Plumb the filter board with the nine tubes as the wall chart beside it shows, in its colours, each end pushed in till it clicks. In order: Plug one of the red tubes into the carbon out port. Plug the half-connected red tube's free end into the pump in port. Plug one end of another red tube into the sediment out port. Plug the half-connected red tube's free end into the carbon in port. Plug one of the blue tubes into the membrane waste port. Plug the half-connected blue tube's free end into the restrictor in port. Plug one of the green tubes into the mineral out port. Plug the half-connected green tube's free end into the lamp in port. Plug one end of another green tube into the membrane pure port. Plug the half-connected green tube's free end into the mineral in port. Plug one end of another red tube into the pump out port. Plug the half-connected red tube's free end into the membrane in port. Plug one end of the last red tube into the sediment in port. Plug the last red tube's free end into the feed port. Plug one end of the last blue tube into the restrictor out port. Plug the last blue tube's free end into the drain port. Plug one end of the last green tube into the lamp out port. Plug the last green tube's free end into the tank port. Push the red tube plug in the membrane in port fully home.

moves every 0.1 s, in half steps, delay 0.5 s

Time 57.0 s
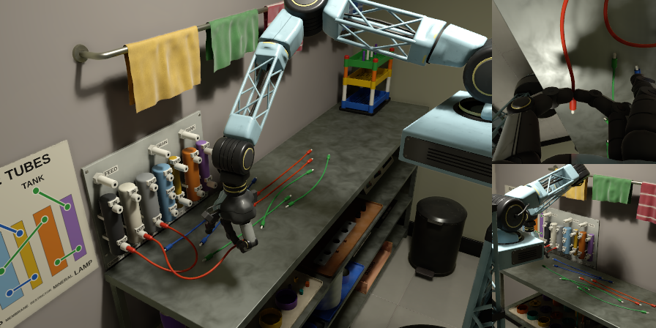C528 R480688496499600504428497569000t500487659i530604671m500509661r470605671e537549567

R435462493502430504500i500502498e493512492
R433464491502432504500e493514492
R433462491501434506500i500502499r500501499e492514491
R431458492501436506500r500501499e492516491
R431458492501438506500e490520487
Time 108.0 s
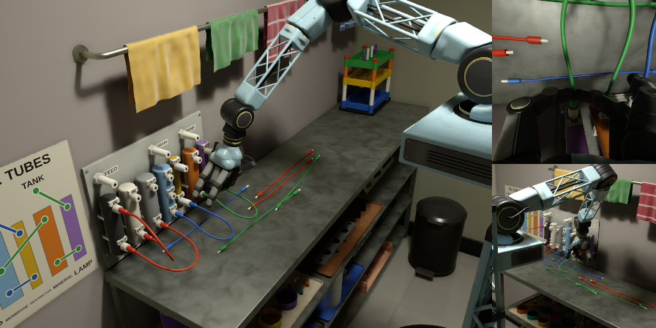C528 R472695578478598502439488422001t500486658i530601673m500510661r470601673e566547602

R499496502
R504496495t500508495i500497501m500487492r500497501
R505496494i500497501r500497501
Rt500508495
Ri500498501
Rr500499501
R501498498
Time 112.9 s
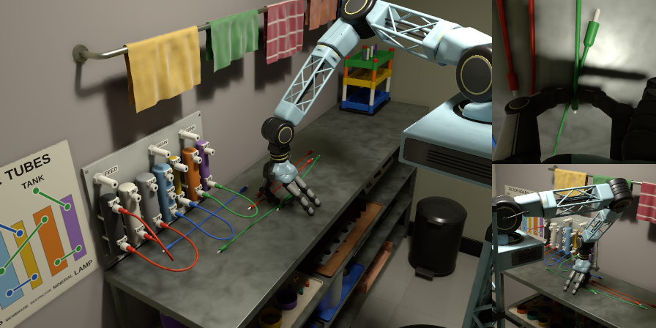C528 R522716583504600498588495452007t500484658i530625657m500514661r470624657e590564622

Rt500505499
Rt500505499m500499499
Rt500501499m500497499
Rt500502497i500497502m500493497r500498502
Rt500503497i500493506r500495505
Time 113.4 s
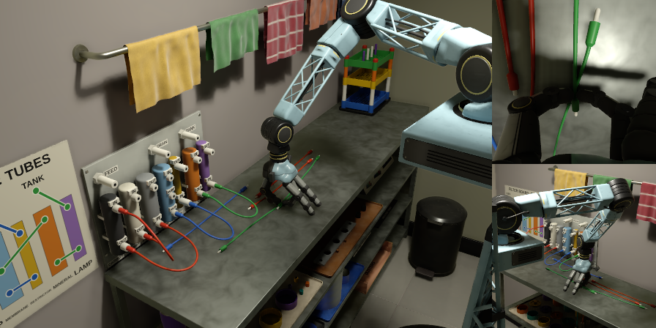C528 R522716583505600497588494452004t500488659i530625657m500515661r470624657e591564623

Ri500493506r500492506
Ri500492506m500494497r500492506
Ri500492506r500492506
R500496500i500492506r500492505
R500492500i500492505r500492505
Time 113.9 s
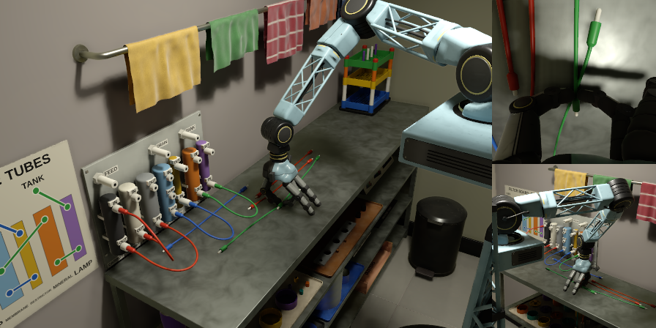C528 R522716583505600497588494452003t500489658i530622659m500514660r470623658e591564623

R500486500i500492505m500493497r500492505
R500478500i500492505r500493504
R500474500i500492505r500493504
R500482500i500493504r500493504
Rt500504497i500496502m500493496
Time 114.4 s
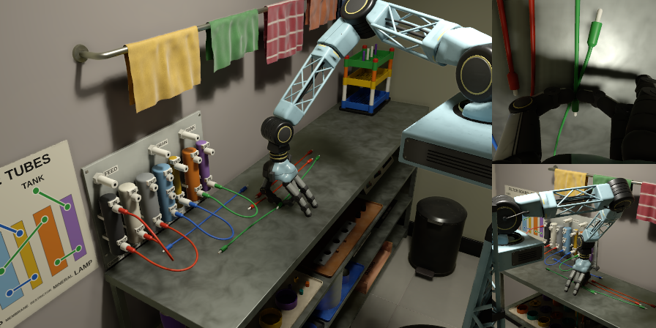C528 R522714583505600497588494452002t500489658i530608669m500514660r470609668e591564623

Ri500498501r500495503
Ri500498501r500495503
R501496498t500505497m500492496e502504501
R495480494500502500500e501490498
R484462488500510500500i500499500e499476494
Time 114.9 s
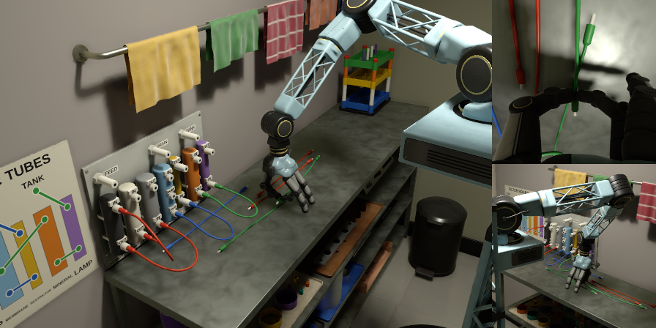C528 R522710583505600497588494452002t500489658i530599675m500514660r470600673e592560622

R460450467500524500500e481476485
R439450448498538499500i500499500m500491496e458484475
R419452437497550500500t500506497i500498501m500490495e443486466
R411456429496558499500t500507496m500489494e438490462
R409458425494564501500e437486457
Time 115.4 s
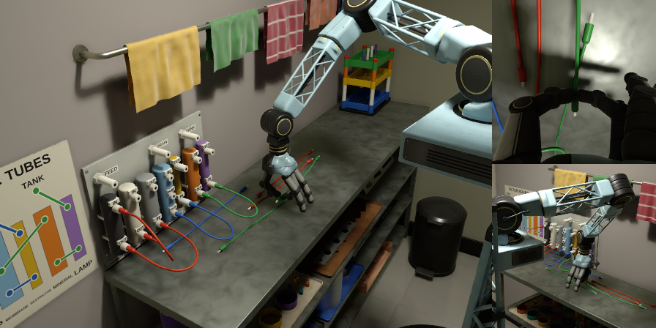C528 R520706582505600497586495449001t500489658i530597676m500514660r470595676e592557622

R411460426496570502500e439486455
R413458430496572502500e443482453
R416458432498572503500e445476450
R414460431496572505500
R412460427496570505500
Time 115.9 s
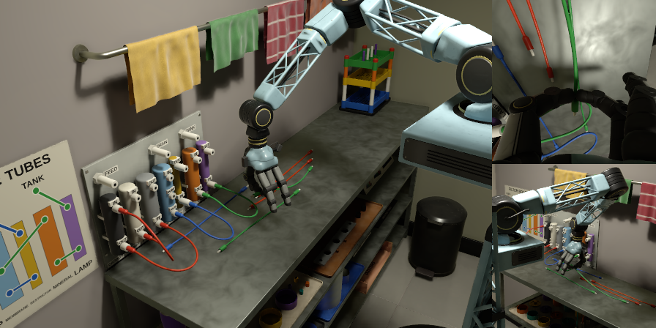C528 R497692562502600492546492412000t500489658i530595676m500513660r470595676e577553613

R410458427496566505500e440472431
R410458427498562503500e443480430
R413474440499554504500e443492430
R417492453499542504500e448506437
R437512477500526503500e462522458
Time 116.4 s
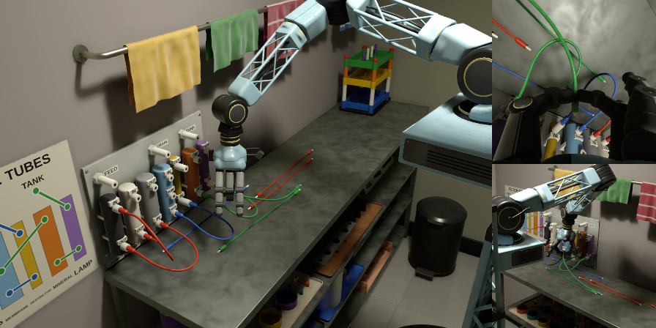C528 R472681543493599491481490402000t500489658i530595677m500513660r470595676e561547597

R463526499500512503500
R484520508
hold
hold
hold
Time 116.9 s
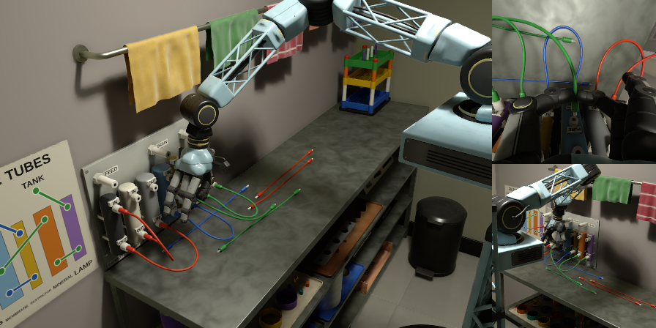C528 R452678531489599494445489417000t500489658i530595677m500513660r470595676e546547580

hold
R495500514498502499500
R487500523497502498500
R487502520
R491506511
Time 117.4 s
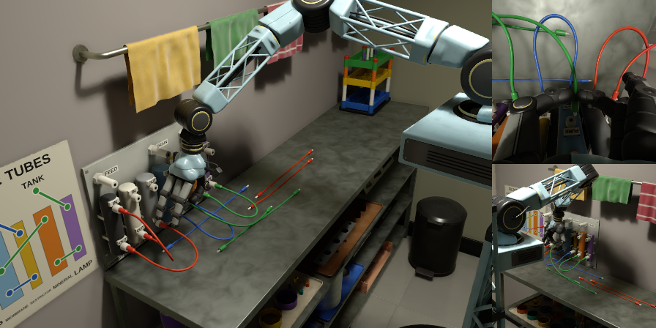C528 R450680532487599495444488418000t500489658i530595677m500513660r470595676e545549579

R494504505502500501500
R492502504505500504500
R491498505510502510500
R492494507517502518500
R492490507522502524500
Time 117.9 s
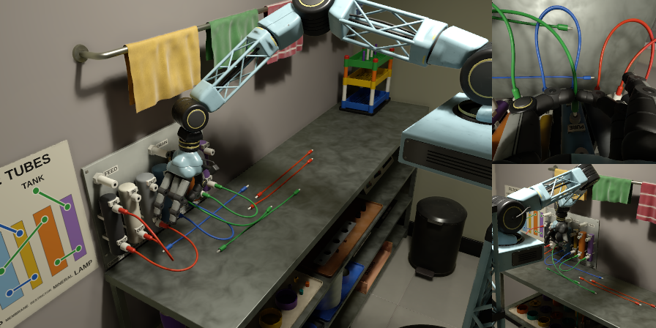C528 R447681535488599493444488418000t500489658i530595677m500513660r470595676e545552581

R488490509522502524500e491442453
R489494511515500519500
R486496515509500512500
R486498515505500506500
hold
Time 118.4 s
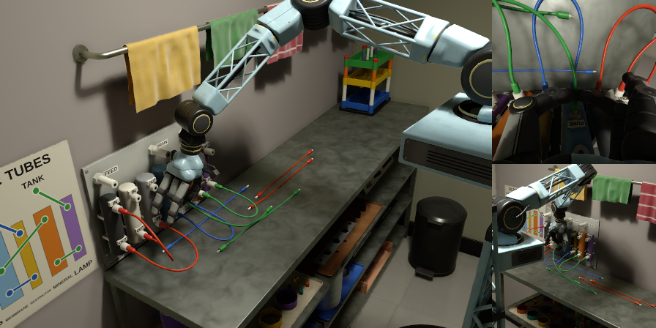C528 R445680537474596507444491418000t500490658i530595677m500513660r470595676e544543574

hold
hold
R500498503
R506498499
R506498499
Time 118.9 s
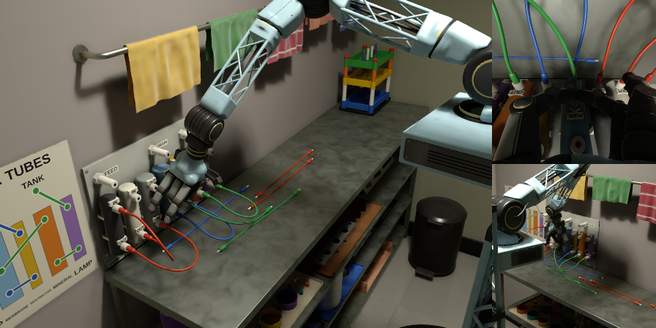C528 R443680538467594512445492417000t500490657i530595677m500513660r470595676e543538569

hold
hold
hold
Rt500505497i500503498m500490495r500503499
Rt500498498i500514492m500496497r500514492
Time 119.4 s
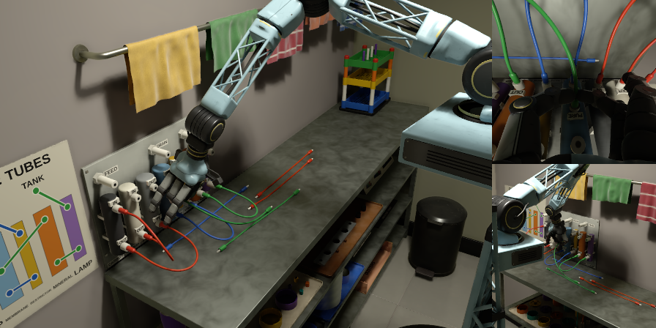C528 R444680538467593513445492417000t500490658i530595677m500514660r470595676e543537568

Rt500492500i500520489m500503499r500520488
Rt500490500i500521487m500505500r500525483
R502500501t500491501i500516489r500518487
R506496499498502499500i500507494m500503501
R521478493498506499500t500498500i500505495m500501500
R540460491500512497500i500504496
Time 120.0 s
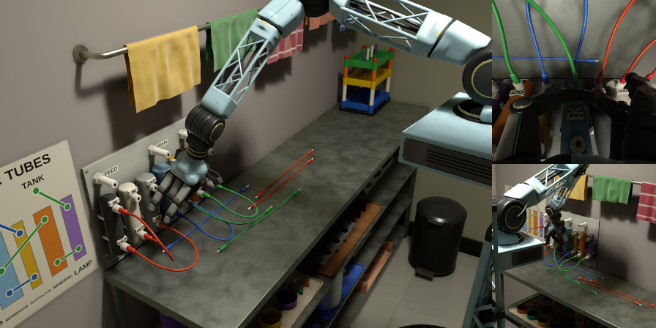C528 R444679538467593513445492417007t500486657i530611668m500516660r470610668e543537568

R570460504496524495500r500501499
R594476520493536492500e536446513
R604500542492546491500e536462523
R604522555491552488500e531480529
R603534562489558489500e529492535
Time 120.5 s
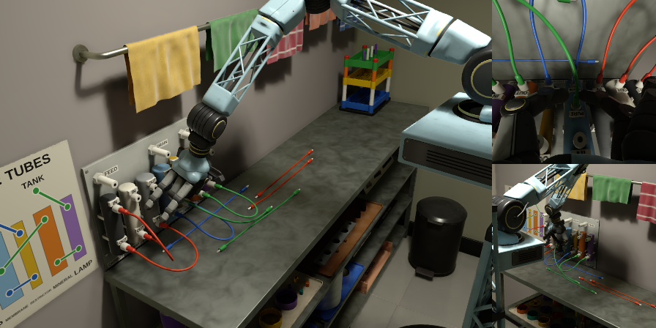C528 R450674537469594514439492421016t500479657i530623658m500519660r470624657e545531568

R604538565487564490500e531498542
R601538568485568491500
R597540570482572494500
R592546571481574495500e539510558
R587552570481572498500e539520561
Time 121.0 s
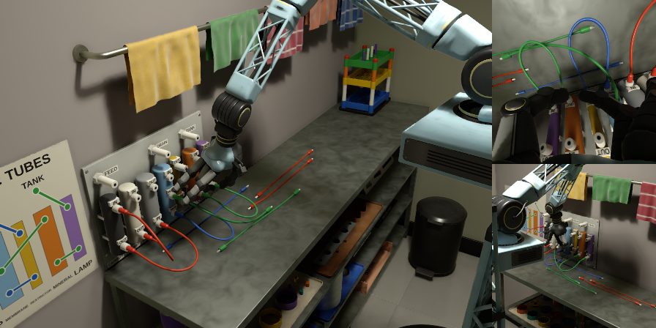C528 R479677550484597517409492459016t500479658i530624657m500519660r470625657e554521573

R572564564484562501500e528530552
R555570550487552500500e515540542
R532562530492536501500e500538526
R516548512496520502500e491532511
R506526502499508502500e490518503
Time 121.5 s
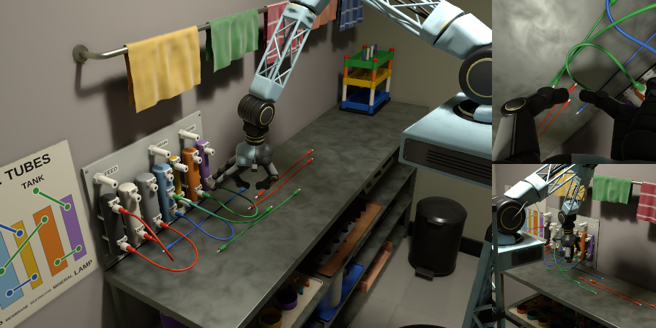C528 R502688566495600508402493521016t500479658i530624657m500519660r470625657e564523587

R503508500500502500500e496506499
hold
hold
hold
hold
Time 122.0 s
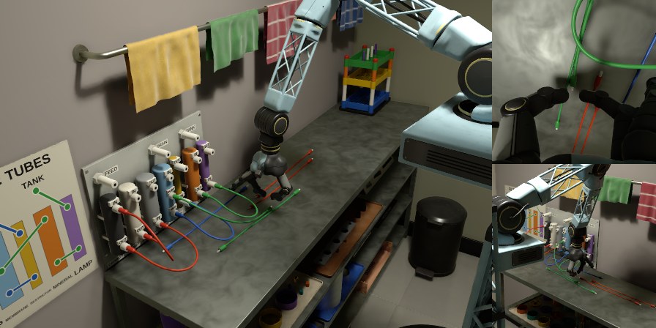C528 R511703573495600502413495549016t500479658i530624657m500519660r470625657e565532594

R491520493500506500500
R484540485500512500500
R485548483500512500500
R489542489500512500500
R494536495500510500500
R496530495502506501500t500501500m500499500e482522491
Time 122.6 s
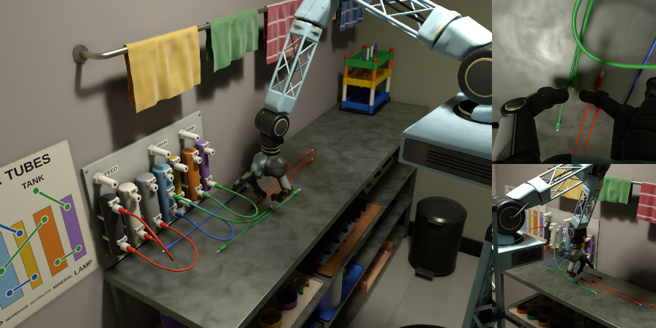C528 R509706573495600502415495552016t500479658i530624657m500519660r470625657e563533593

R498516499502504501500t500505500m500495500e491512495
Rt500499501e497504498
Rt500497502m500495500
Rm500495500
Rm500495500
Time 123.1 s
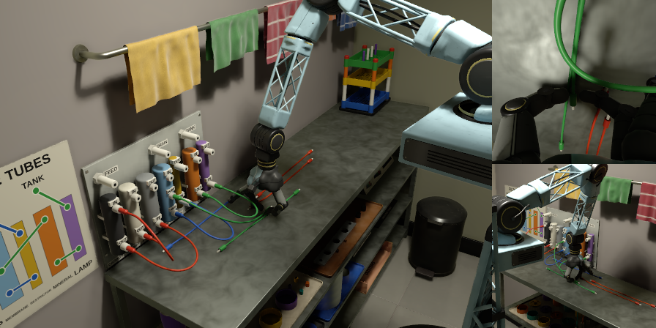C528 R507715570496600503419495559016t500480657i530624657m500519660r470625657e555542589

Rm500495500
Rm500495500
Rt500499502m500499500
Rt500502501i500499502m500497498r500498502
Rt500504500i500495504m500493496r500493506
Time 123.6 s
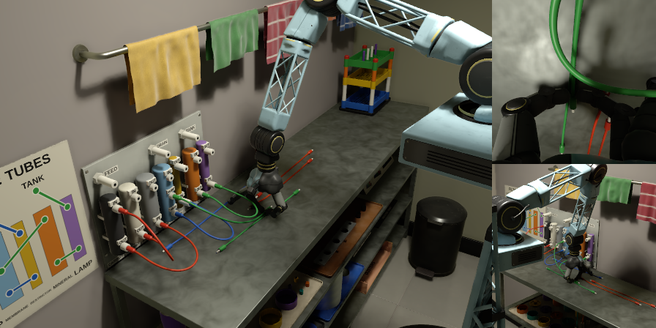C528 R507715570496600503420495560006t500481656i530624657m500511660r470625657e555542589

Rt500506498i500493506m500489494r500493506
Rt500506498i500492506r500492506
Ri500492506r500492506
R500502500t500506499i500492506m500490495r500492506
Ri500492505r500492505
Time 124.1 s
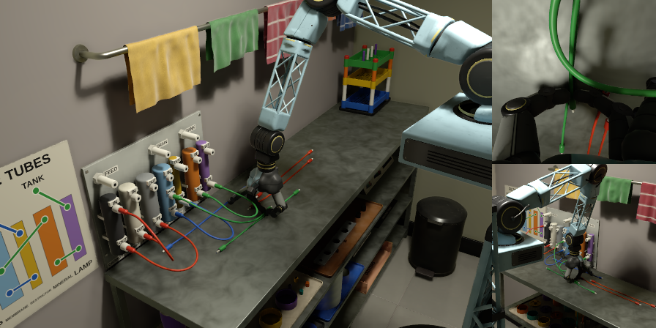C528 R507715570496600503420495560002t500482656i530621659m500508659r470621660e555542589

R500498500i500492505r500492505
R504488498t500506498i500492505r500492505
R513474493t500507498i500492505m500489494r500492505
R529464479500502503500i500492504r500492504
R541462466502504504500i500492504m500488493r500495502
